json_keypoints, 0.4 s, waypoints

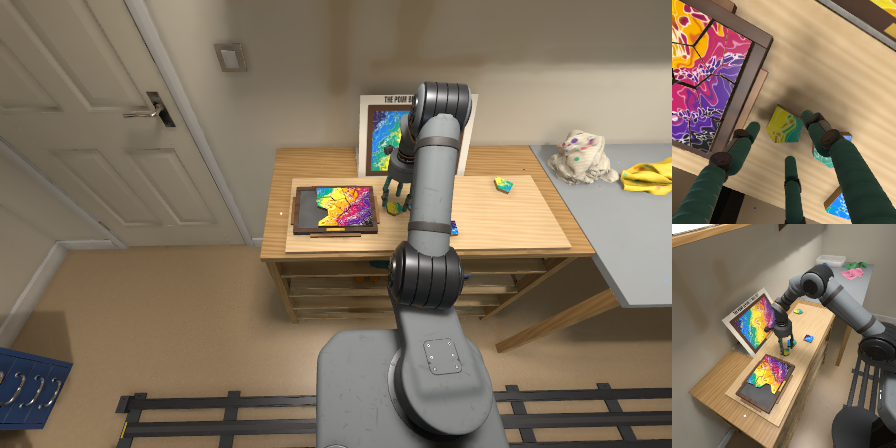R 629 -57 67, -1 0 -100, 94 -35 -1, 65. Base. Camera 12 167 814, 58 -2 -82, -3 -100 0
{"arm": {"points": [630.0, -57.2, 186.7, 589.5, -42.0, 67.1, 668.7, -72.0, 66.4]}, "base": [0.0, 0.0, 0.000]}

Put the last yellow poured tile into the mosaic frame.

{"arm": {"points": [630.3, -56.9, 164.8, 589.8, -42.9, 45.0, 669.2, -72.3, 44.7]}, "base": [0.0, -0.5, 0.000]}
